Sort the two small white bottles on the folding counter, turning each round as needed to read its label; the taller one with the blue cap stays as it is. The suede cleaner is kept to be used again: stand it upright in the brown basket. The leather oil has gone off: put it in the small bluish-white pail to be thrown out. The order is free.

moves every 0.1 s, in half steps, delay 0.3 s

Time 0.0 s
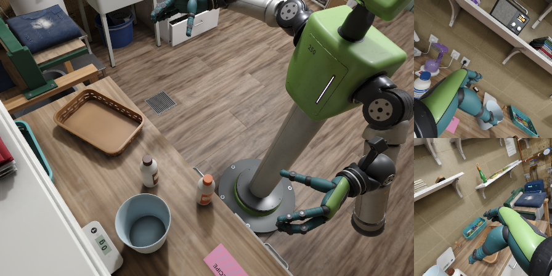C556 R489630439459539418409486539096t515488623i521606624m504606625r487607622l472604602e538662541 L555635309406527521525513596096t515512623i521394624m504394625r487393622l472396602e646703316

hold
R502506484502500499500t500506501i500494501m500494500r500494500l500496502
R507516460505498497500t500511501i500489501m500488500r500488500l500491504
R512524433507494496500t500511501i500488501m500488500r500488500
R519532414510492492500t500512500i500488500m500488500r500488500
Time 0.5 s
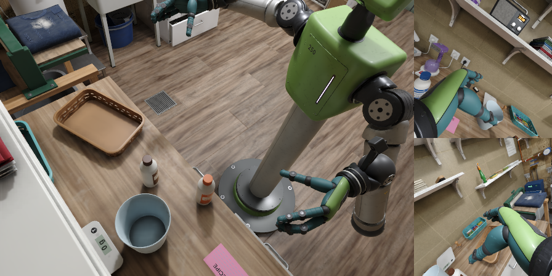C556 R489630439459540418409486539096t515488623i521606624m504606625r487607622l472604602e538662541 L555635309406527521525513596096t515512623i521394624m504394625r487393622l472396602e646703316

R525536407510492492500t500512500i500489500m500488500r500489500l501495503
R530540405512494493500t500510501i500496500m500497500r500494500l501494503
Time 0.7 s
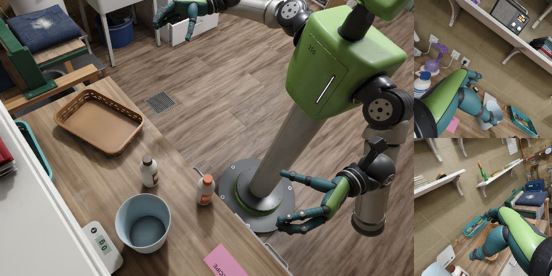C556 R490633434460542419408486538087t515496624i521597626m504598625r487598622l472598605e534664536 L555635309406527521525513596096t515512623i521394624m504394625r487393622l472396602e646703316

R536542408512494493500t500502500m500499500r500499500l501492503
R539542409510492492500t500502500i500499500m500499500r500498500
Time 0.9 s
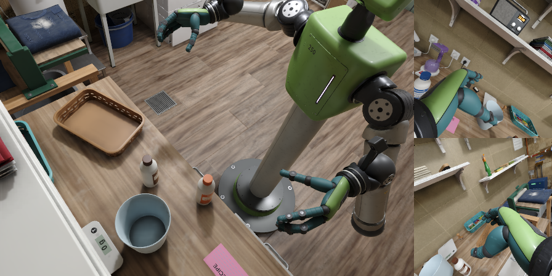C556 R493638421465547419407488533069t515504624i521588626m504589625r488590622l472595607e524669520 L555635309406527521525513596096t515512623i521394624m504394625r487393622l472396602e646702316

R538542413510492492500t501513499i500492500m500494500e470492419
R539544411512492493500t500501500i500498500m500498500e467462431
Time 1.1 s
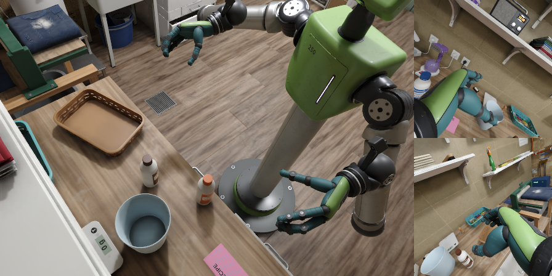C556 R497643411468552421406488531064t515509625i521587626m504588625r488587622l473590609e519671508 L555635309406527521525513596096t515512623i521394624m504394625r487393622l472396602e646702316

R541542412512492493500t500506500i500497500m500497500e468446433
R542542414511492491500t499494500i500502500m500500499e473444431
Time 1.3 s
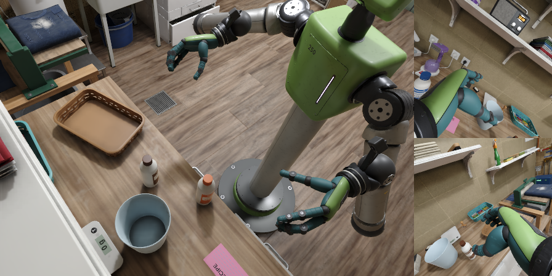C556 R502647402472556422404490528060t515511625i521585626m504586625r488586622l473587610e516671499 L555635309406527521525513596096t515512623i521394624m504394625r487393622l472396602e646702316

R542544414511492491500m500499500e476442427
R540546414510492492500e483440425
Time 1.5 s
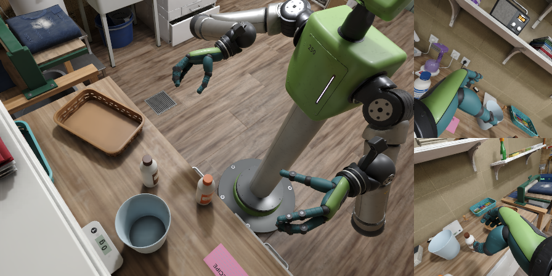C556 R505651394474559424404491525055t515514625i521583626m504585625r488585622l473587610e514668495 L555635309406527521525513596096t515512623i521394624m504394625r487393622l472396602e646702316

R540550414512492493500e489438420
R538552415512494493500e495448420
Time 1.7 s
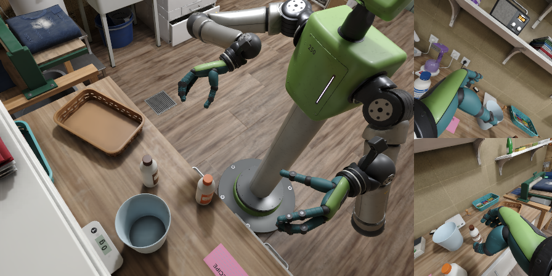C556 R511657383479564426403494522057t515512625i521584626m504584625r488585622l473587610e510659484 L555635309406527521525513596096t515512623i521394624m504394625r487393622l472396602e646702316

R532554422510494492500e505478422
R528558427510492492500
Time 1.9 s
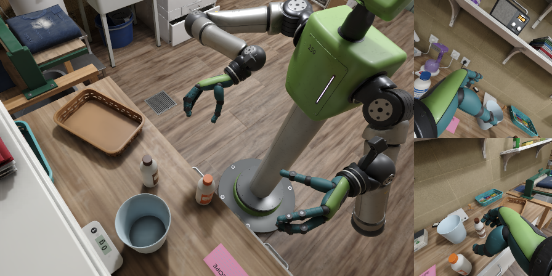C556 R516663373483568428402495519059t515510624i521584626m504584625r488585622l473587610e509652475 L555635309406527521525513596096t515512623i521394624m504394625r487393622l472396602e646702316

R519556439510494492500
R509546453508496494500
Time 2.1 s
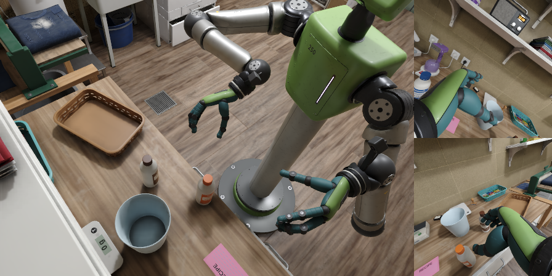C556 R520669364486571431401497517059t515510624i521584626m504584625r488585622l473587610e509649466 L555635309406527521525513596096t515512623i521394624m504394625r487393622l472396602e646702316

R504530472503496497500
hold
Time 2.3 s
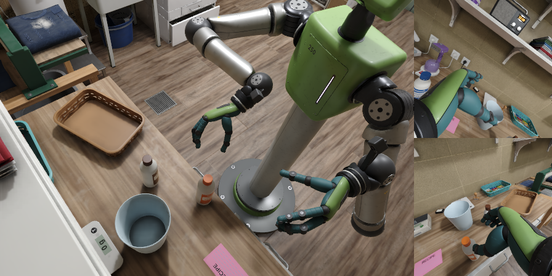C556 R522676357490574434401499514059t515510624i521584626m504584625r488585622l473587610e511651459 L555635309406527521525513596096t515512623i521394624m504394625r487393622l472396602e646702316

R500502500
hold
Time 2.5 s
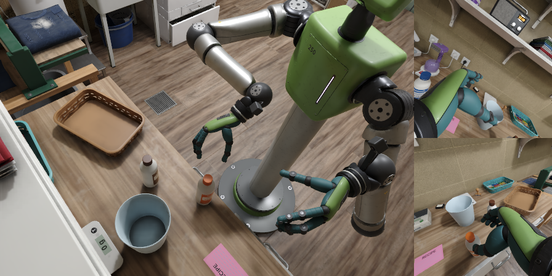C556 R523679354492575435401500513059t515510624i521584626m504584625r488585622l473587610e512652456 L555635309406527521525513596096t515512623i521394624m504394625r487393622l472396602e646702316

Rm500499500l500501500
R497512489t500505500i500496500m500495500r500495500l500496500
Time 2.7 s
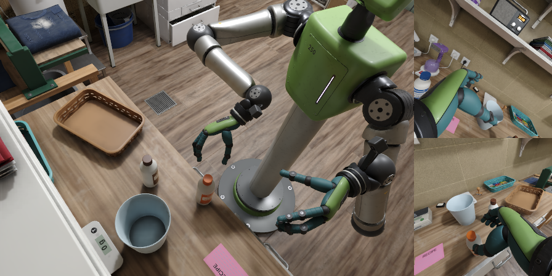C556 R523680354492575434401500512059t515510624i521584626m504584625r488585622l473587610e512653456 L555635309406527521525513596096t515512623i521394624m504394625r487393622l472396602e646703316

R493532471l500496500
R494544461i500495500m500495500r500495500
R494546463t500504500i500495500m500495500r500495500l499498499
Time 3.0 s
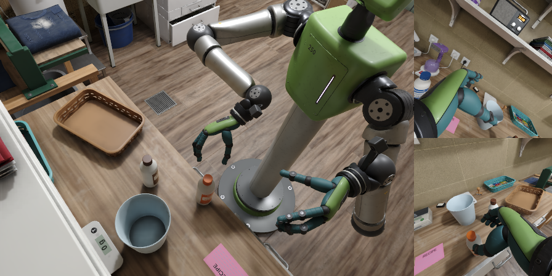C556 R522680353492575434401500512059t515510624i521584626m504583625r488585622l473588610e512653456 L555635309406527521525513596096t515512623i521394624m504394625r487393622l472396602e646703316

R495540472t500504500i500495500m500495500r500495500l499497500
R498530479t500504500i500494500m500495500r500495500l500496500
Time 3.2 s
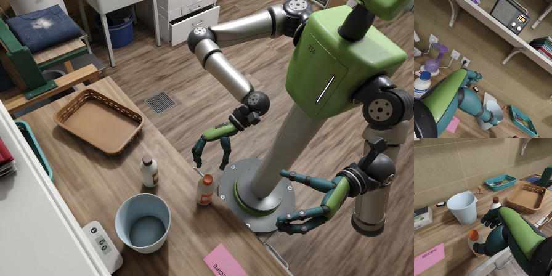C556 R522684350492575435401500512051t515514625i521581626m504580625r488581622l473583610e513654454 L555635309406527521525513596096t515512623i521394624m504394625r487393622l472396602e646703316

R499518489t500504500i500494500m500495500r500495500l500495500
R499508496t500504500i500494500m500495500r500495500
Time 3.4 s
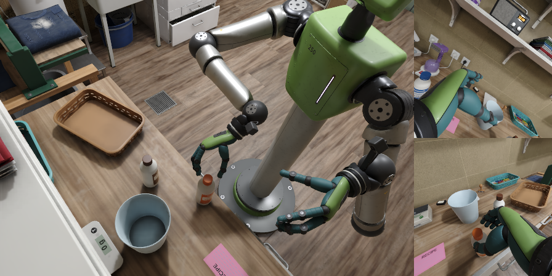C556 R521690345492575434401500512045t515516625i521577626m504576625r488577622l472582609e515658450 L555635309406527521525513596096t515512623i521394624m504394625r487393622l472396602e646703316

Rt500504500i500494500m500495500r500495500l500496500
Rt500504500i500494500m500495500r500495500l500495500
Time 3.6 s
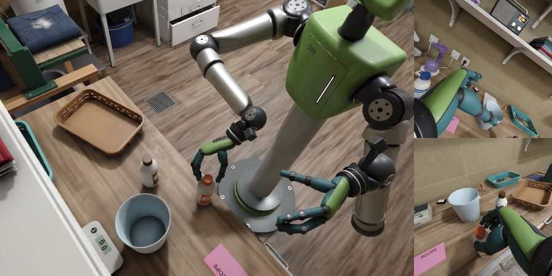C556 R521692344492575434401500512041t515518625i521574626m504574625r488575622l472580609e515658449 L555635309406527521525513596096t515512623i521394624m504394625r487393622l472396602e646703316

Rt500505500i500494500m500495500r500495500l500495500
Rt500505500i500498500m500495500r500495500l500495500
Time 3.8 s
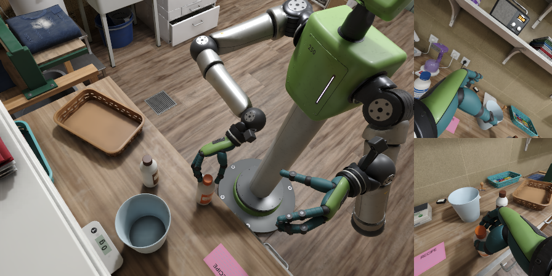C556 R521693343492575434401500512034t515521625i521570626m504570625r488571622l472576609e515659449 L555635309406527521525513596096t515512623i521394624m504394625r487393622l472396602e646703316

Rt500505500m500495500r500495500l500495500
Rt500501500i500498500m500499500r500494500l500495500
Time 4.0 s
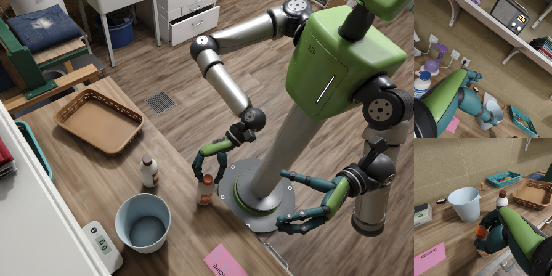C556 R521693343492575434401500512029t515523625i521567626m504567625r488568622l472573609e515659449 L555635309406527521525513596096t515512623i521394624m504394625r487393622l472396602e646703316

Rt500507498i500493498m500498498r500494500l500491500
Rt501514496i500489497m500496498
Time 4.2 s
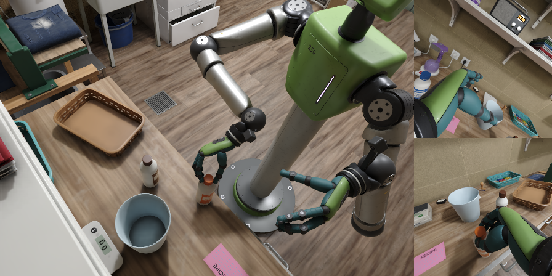C556 R521693343492575434401500512026t515525625i521566626m504565626r488565622l472570609e515659449 L555635309406527521525513596096t515512623i521394624m504394625r487393622l472396602e646703316

Rt502519494i499488496m500494497
Rt501512497i499492498m500496499
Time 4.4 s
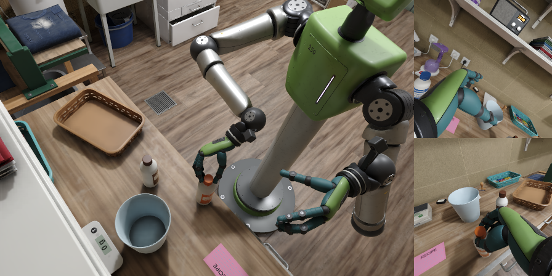C556 R521693343492575434401500512025t515525625i521565626m504565626r488561622l472566609e515659449 L555635309406527521525513596096t515512623i521394624m504394625r487393622l472396602e646703316

hold
hold
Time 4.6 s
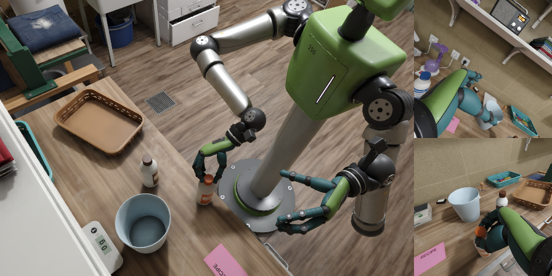C556 R521693343492575434401500512023t515527624i521564625m504565625r488559622l472562609e515659449 L555635309406527521525513596096t515512623i521394624m504394625r487393622l472396602e646703316

R500496500
R500480500e497476497
R499458502e493450496
R494430509500502500500t502513496i500491497
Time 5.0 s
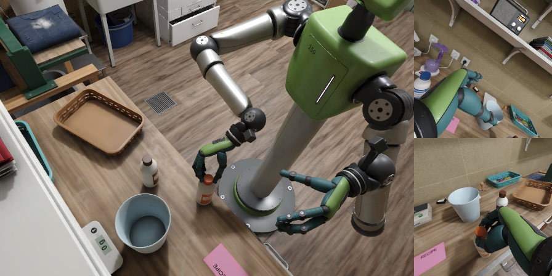C556 R521692343492575434401500512023t515527624i521565626m504565625r488559622l472561609e515658449 L555635309406527521525513596096t515512623i521394624m504394625r487393622l472396602e646703316

R484416521t503515496i500490497m501495498
R464420540500506500500t503517496i500489497m501494498
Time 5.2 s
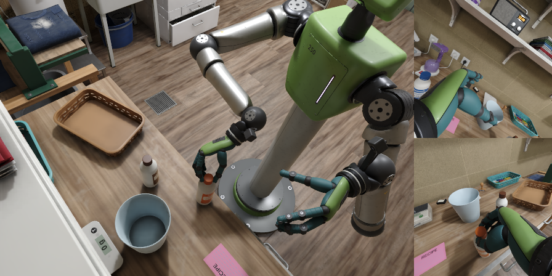C556 R521688343492575434401500512023t514527624i521565626m504565625r488559622l472561609e514653449 L555635309406527521525513596096t515512623i521394624m504394625r487393622l472396602e646703316

R447434558500510500500
R437458570500510500500t503518495i499488496m500493497r500498500l500498500
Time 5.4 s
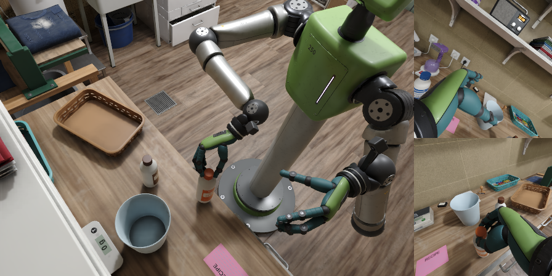C556 R519680345492575435401500513023t514527624i521564626m504565625r488559622l472561609e513648450 L555635309406527521525513596096t515512623i521394624m504394625r487393622l472396602e646703316

R434474575500510500500m500493498
R431486577500510500500
